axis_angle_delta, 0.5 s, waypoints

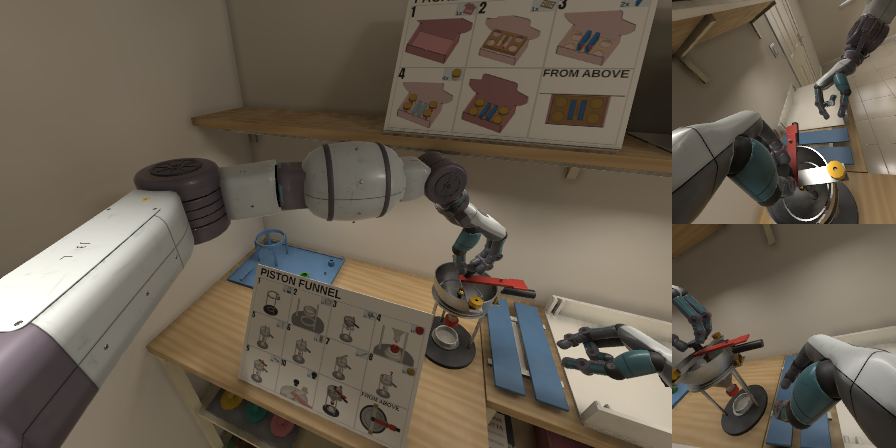R 518 -446 175, 27 71 -65, 93 -36 0, 10, tips 21 37 153, 23 80 154, 8 54 93. L 645 -256 288, -1 -2 -100, -27 96 -2, 22, tips 23 -36 153, 30 -78 154, 6 -78 154. Base. Camera 140 9 695, 85 9 -52, 10 -99 0

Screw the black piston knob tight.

right position: -0.1 0.0 0.0; rotation: -0.61 0.30 -0.73 0.3; gripper: 1.0; thumb: 0.0 0.0 0.0; index: 0.0 0.0 0.0; middle: 0.0 0.0 0.0
left position: 0.0 -0.2 0.0; rotation: 0.02 0.00 1.00 39.7; gripper: 2.5; thumb: 0.0 0.1 0.0; index: 0.0 -0.2 0.0; middle: 0.0 -0.3 0.0
base: 0.0 0.0 0.0
